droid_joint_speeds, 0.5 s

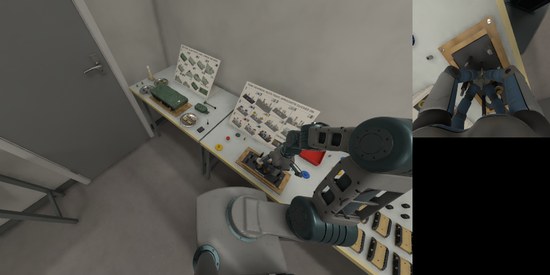R joints 102 -90 11 139 0 30 -73, 284 -215 62, 1 0 -100, 48 88 0, 27, tips 0 -23 157, 23 0 157, 0 23 157, -23 0 158. Torso joints 572. Base. Camera 12 158 754, 58 -4 -82, -7 -100 0

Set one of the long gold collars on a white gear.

[-0.01, 0.01, -0.32, -0.06, 0.00, 0.38, 0.00, 0.83, 0.000, 0.000, 0.000, 0.000, 0.000, 0.000, 0.000, 0.000, 0.000, 0.000, 0.000, 0.000, 0.000, 0.000, 0.000, 0.000]
